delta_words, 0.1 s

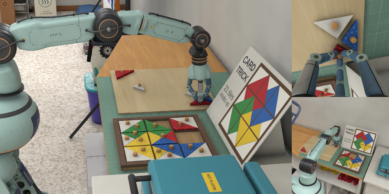R 227 808 1737, 8 100 1, 85 -6 -52, 11, tips 0 -16 146, 11 5 146, -12 5 146. Base. Camera 842, 1 42 91, 100 -2 0

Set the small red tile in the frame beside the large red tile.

R left 3 near 1 tipleft 1 close 11t500500500i496499498m504499498
